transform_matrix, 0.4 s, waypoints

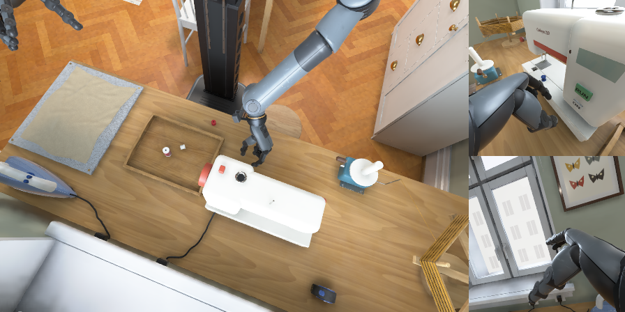R 568 -95 552, 49 76 -42, 85 -32 41, 96, tips 17 -13 122, 29 106 124, 6 107 125, -18 107 121. L 529 372 137, 45 -23 -86, -31 -95 10, 22, tips 17 -20 124, 26 -72 125, 6 -44 75, -13 -40 67. Camera 810 385 930, -32 -8 -94, -35 94 4
right matrix: -0.179 0.853 0.490 0.568 0.560 -0.321 0.764 -0.095 0.809 0.411 -0.421 0.552; gripper: 0.096; thumb: 0.017 -0.013 0.122; index: 0.029 0.106 0.124; middle: 0.006 0.107 0.125; ring: -0.018 0.107 0.121
left matrix: 0.840 -0.307 0.447 0.529 -0.222 -0.947 -0.234 0.372 0.495 0.097 -0.864 0.137; gripper: 0.022; thumb: 0.017 -0.020 0.124; index: 0.026 -0.072 0.125; middle: 0.006 -0.044 0.075; ring: -0.013 -0.040 0.067

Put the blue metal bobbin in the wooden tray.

right matrix: -0.179 0.854 0.489 0.569 0.560 -0.321 0.764 -0.095 0.809 0.410 -0.420 0.552
left matrix: 0.858 -0.137 0.495 0.564 -0.068 -0.986 -0.155 0.510 0.509 0.099 -0.855 0.119; middle: 0.006 -0.043 0.075
